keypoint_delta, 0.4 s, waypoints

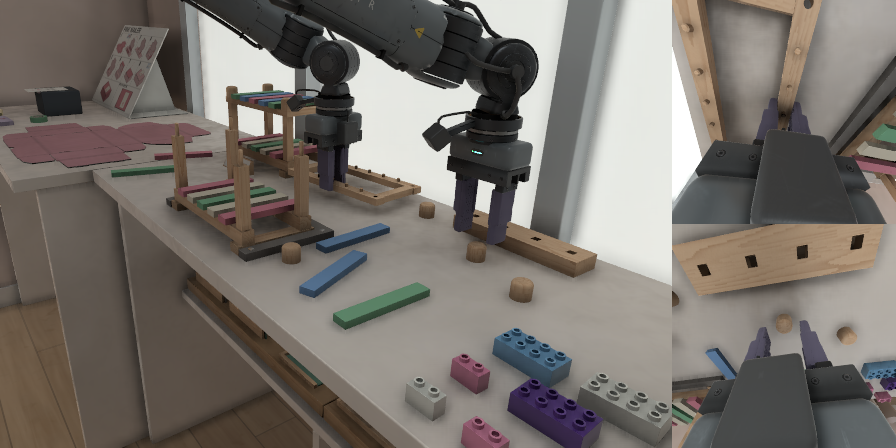R 201 261 665, 0 100 0, 61 0 -79, 44. L 0 278 921, 0 100 0, -74 0 -67, 19. Base. Camera 308, 1 36 93, 100 -2 0

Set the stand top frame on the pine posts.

R500500500 L421374434514499513487499486 B500500500
